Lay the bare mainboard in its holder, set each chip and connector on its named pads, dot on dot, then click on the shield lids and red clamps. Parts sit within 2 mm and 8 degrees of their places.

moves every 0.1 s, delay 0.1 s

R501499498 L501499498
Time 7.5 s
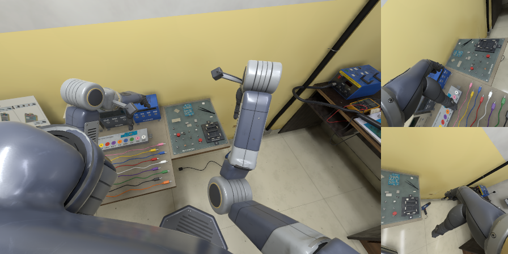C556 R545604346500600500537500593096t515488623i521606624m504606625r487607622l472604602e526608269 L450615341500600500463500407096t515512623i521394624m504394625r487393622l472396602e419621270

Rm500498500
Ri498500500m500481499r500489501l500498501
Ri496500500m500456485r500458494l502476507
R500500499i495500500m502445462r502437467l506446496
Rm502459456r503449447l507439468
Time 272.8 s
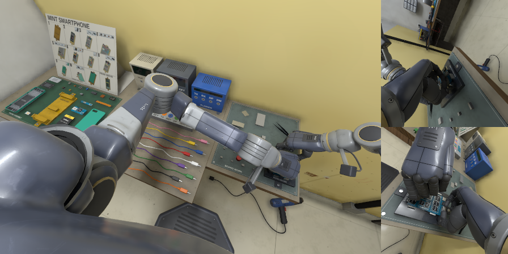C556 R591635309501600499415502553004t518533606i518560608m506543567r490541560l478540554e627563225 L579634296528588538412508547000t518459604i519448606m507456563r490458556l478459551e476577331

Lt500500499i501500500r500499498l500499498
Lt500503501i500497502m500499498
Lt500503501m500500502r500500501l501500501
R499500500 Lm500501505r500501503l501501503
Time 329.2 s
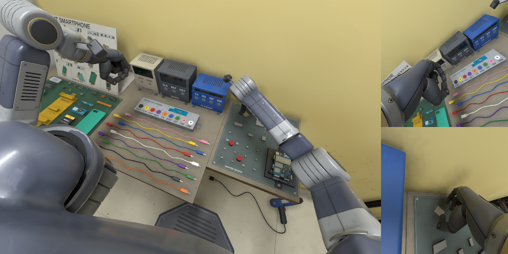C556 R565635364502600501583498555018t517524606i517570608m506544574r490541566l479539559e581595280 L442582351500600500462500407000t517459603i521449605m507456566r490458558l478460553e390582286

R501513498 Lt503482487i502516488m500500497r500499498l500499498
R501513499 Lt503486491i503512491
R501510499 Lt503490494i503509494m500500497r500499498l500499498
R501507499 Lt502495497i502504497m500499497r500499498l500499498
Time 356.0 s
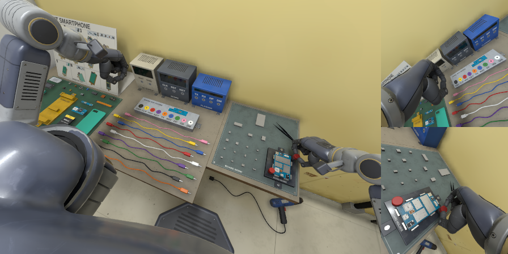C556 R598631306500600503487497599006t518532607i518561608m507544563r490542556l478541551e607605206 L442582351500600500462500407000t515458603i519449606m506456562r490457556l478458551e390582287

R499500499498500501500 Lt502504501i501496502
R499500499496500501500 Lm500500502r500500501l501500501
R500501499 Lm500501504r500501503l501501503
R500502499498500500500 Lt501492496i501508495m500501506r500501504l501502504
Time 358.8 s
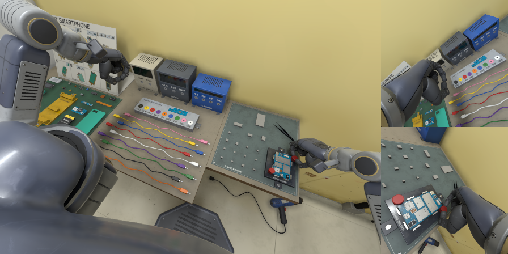C556 R597634305499600498487502599006t517532607i518561609m507544563r490542556l478541551e607606207 L442582351500600500462500407000t517458603i522449605m507456566r490458559l478460553e389582287

Rt500499500i500501500r500499500 Lt503482487i502516488m500500497r500499497l500499498
Rt500497500i500503499r500499500 Lt503486491i503513491
Rt500495502i500504500 Lt503490494i503509494m500500497r500499498l500499498
Rt500495500i500506500m500499502r500500502l500499501 Lt502495497i502505497m500500497r500499498l500499498
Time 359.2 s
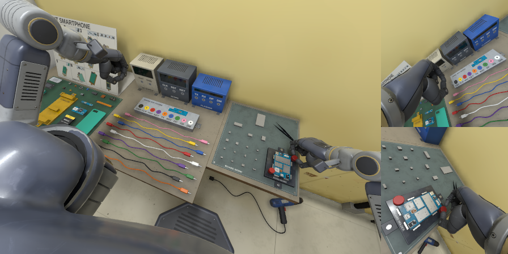C556 R597633306499600498487502599010t517529607i518564608m507544563r490541556l478541551e608605208 L442582351500600500462500407000t516458604i519448606m507456563r490457556l478459551e390582287

Rt500497499m500499506r500498503 Lt502500500i501500500r500499498
R500500499i499502499m500500507r500499506l501498505 Lt501503501i500497501m500499498r500499498
Rt500500499m500500506r500500504l501499504 Lm500499501r500500501l500500501
Rm499500505r500500503 Lm500500504r500501503l501501503
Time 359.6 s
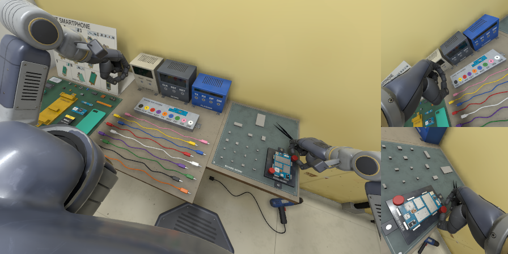C556 R597634306499600498487502599014t517526606i517567608m507544570r490540562l479539555e608605208 L442582351500600500462500407000t517460604i520446607m507455561r490456555l478458550e390582287

Rm499500504r500500502l500500502 Lt502492496i502508496m500501506r500502505l501502504
Rr500500502 Lt503482488i504517488r500501503
R500499499r500500502l500500502 Lt504478483i503520483m500500501r499500500l501500500
R500497499r500500502 Lt504482487i501515489m500500497r500499497l500499498
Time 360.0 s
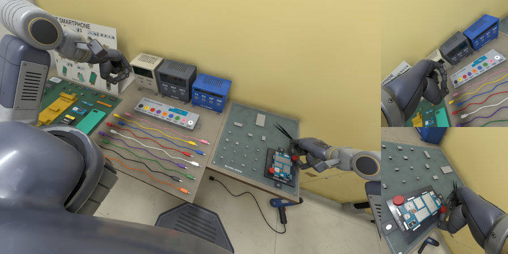C556 R597634305499600498487502599014t517526606i517568608m506544574r490540564l478539557e608605208 L442582351500600500462500407000t516458603i520449605m507456567r490458559l479460553e390582287

R497493498r500500502l500500502 Lt504486490i503512491
R492489497 Lt504491494i503508494m500500497r500499498l500499498
R486484495501500500500e504495501 Lt503495497i502504497m500500497r500499498l500499498
R479480494502500499500e505495501 Lt502500499i501500500r499499498
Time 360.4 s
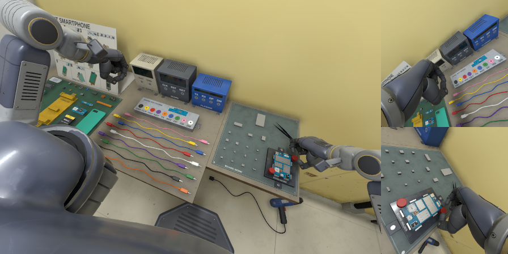C556 R594629305499600498487502599014t517526606i517568608m506544574r490540566l478539559e609604208 L442582351500600500462500407000t515458604i519449606m507456562r490457556l478458550e390582287

R477476493l501500500 Lt502504501i501496502m500499498r500499498
R481472494501499500500 Lm500499501r500501501l500500501
R488471496 Lm500500504r500502503l501501503
R495474498500500500500 Lt501492496i501508495m500501506r500502505l501502504
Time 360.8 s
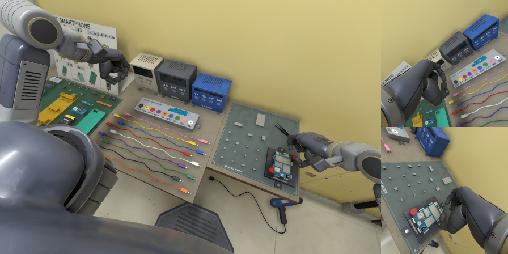C556 R586617303500600500486500599014t517526606i517568608m506544574r490540566l479539559e613600211 L442581351500600500462500407000t517461604i520445608m507455563r490457556l478458551e390582287

R499478499 Lt503482488i503517487m500500504r500501503
R500483499 Lt504477483i503521482m500499500r500499500l501500500
R500488499 Lt503482487i502516488m500500497r500499497l500499498
R500493499 Lt503486491i503513491m500500497
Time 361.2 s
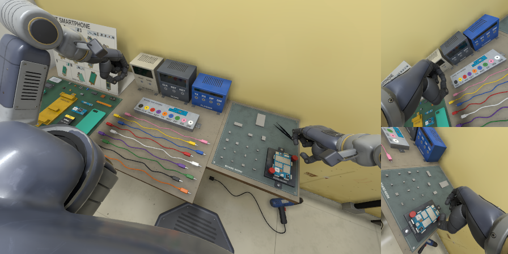C556 R586609302500600500486500599014t517526606i517568608m506544574r490540566l479539559e616596214 L442582351500600500462500407000t516458603i520448606m507455565r490457558l479459552e390582287

R500496499 Lt503490494i503509494m500500497r500499498l500499498
Lt502495497i502505497m500499497r500499498l500499498
Lt502500500i501500500r500499498
Lt501503501i500497501m500499498r499499498
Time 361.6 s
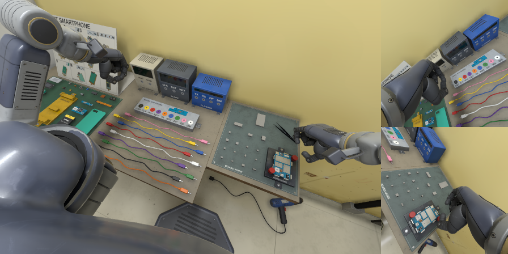C556 R586608302500600500486500599014t517526606i517568608m506544574r490540566l479539559e617596215 L442581351500600500462500407000t517458604i521448606m507455561r490456555l478458550e390582287

Lm500500502r500500501l500501501
R501501501500507500500 Lm500501504r500501503l501501503
R501503506500520500500 Lt502492496i502508496m500501506r500502505l501502504
R501507509500530500500e501501517 Lt503482488i504517488r500501503l501501503
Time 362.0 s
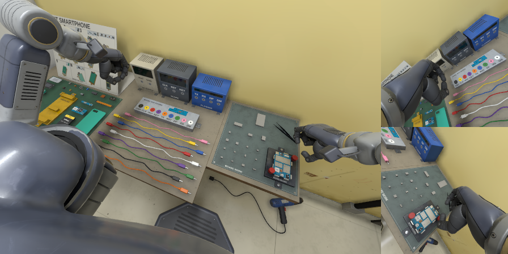C556 R586609304500600500501500600014t517526606i517568608m506544574r490540566l479539559e617596217 L442581351500600500462500407000t517459604i521447606m507456565r490457558l478459552e390582287

R501512510501534500500e498504522 Lt504478483i503520483m500500501r500501500l501500500
R501515508501528500500e496507519 Lt503482487i501515489m500500497r500499497l500499498
R501516503500514500500 Lt504486490i503512491
R501514499 Lt504491494i503508494m500500497r500499498l500499498
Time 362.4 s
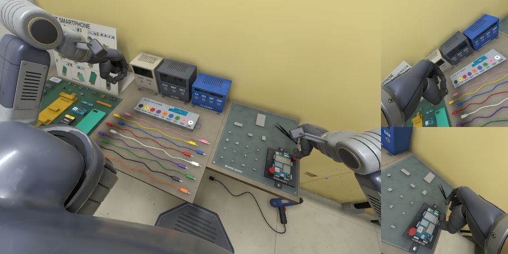C556 R587616307500600500538500593014t517526606i517568608m506544574r490540566l479539559e615599223 L442582351500600500462500407000t515458604i519449606m507456564r490457557l478459552e390582287

R500510498 Lt503496497i502504497m500500497r500499498l500499498
R500506499 Lt502500499i501500500r500499498
Lt502504501i501496502m500499498r499499498
Lm500500502r500500501l500500501
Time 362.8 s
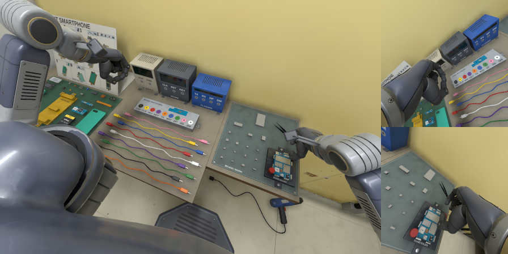C556 R587619307500600500538500593014t517526606i517568608m506544574r490540566l479539559e614600222 L442581351500600500462500407000t517459604i521447606m507455561r490456555l478458550e390582287

Lm500500504r500501503l501501503
Lt501492496i501508495m500501505r500502505l501502504
Rt503502501i500502501m500500501 Lt503482488i503517487
Rt523513503i499513508m500499512r500500502l500500501 Lt504477483i503521482m500500501r500501500l500500501
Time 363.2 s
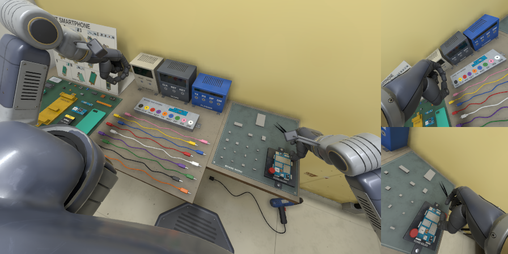C556 R587619307500600500538500593014t518527606i517568608m506544574r490540566l479539559e614600221 L442581351500600500462500407000t517458603i522449605m507456566r490458559l478460553e390582287

Rt542531497i499543507m498525544r499507531l500498511 Lt505479484i503518485m500499498r500499498l500499499
Rt544548483i505563495m498576547r495546554l493517538 Lt505480485l500499498
Rt525556470i507557482m499607513r494591537l484557540 Lt505480484r500499498
Rt498550469i509532482m500585484r494593503l480578516 Lm500500499
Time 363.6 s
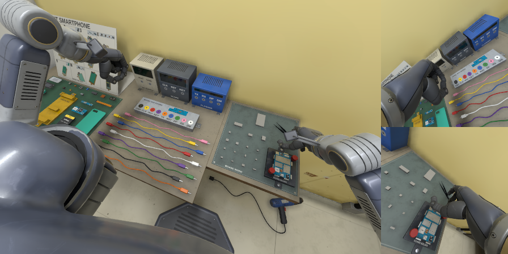C556 R587619307500600500538500593035t569573594i520631608m503614626r488583621l473556598e614600221 L442581351500600500462500407000t516458603i519448606m507455564r490457557l478459552e390582287

Rt487532478i507512490m501539477r495560478l486561492 Li506518485
Rt493511492i503499501m500503496r499513491l496527487 Lt506481484i506517485l500500499
Rt499495505i495479518m500477515r500495503l500508493 Lt505482484m500500499
Rt496479513i491448529m499433519r502455518l502488507
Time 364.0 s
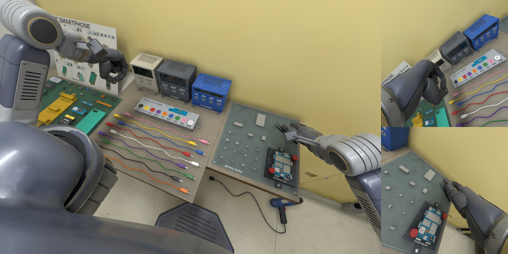C556 R587619307500600500538500593024t560601576i525636605m504644611r483636606l460617591e614600221 L442581351500600500462500407000t516458603i519448606m507455563r490457556l478459551e390582287

Rt484466513i492422522m501405487r505415497l510445510 Li506516485
Rt471457504i496432509m502421459r506414461l516425484 Lt505483484
Rt471462495m503461456r505450449l514441461
Rt479477494m501491478r502486466l510477461 Li506515485
